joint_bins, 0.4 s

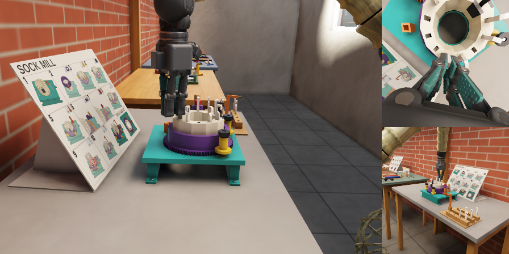R joints 135 12 41 100 -44 -56 21, 721 10 158, 0 0 -100, -53 85 0, 5. Torso joints 546. Base. Camera 657 751 346, 3 -95 -30, -100 -4 3

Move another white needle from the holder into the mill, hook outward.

128 128 128 128 128 128 128 45 128 128 128 128
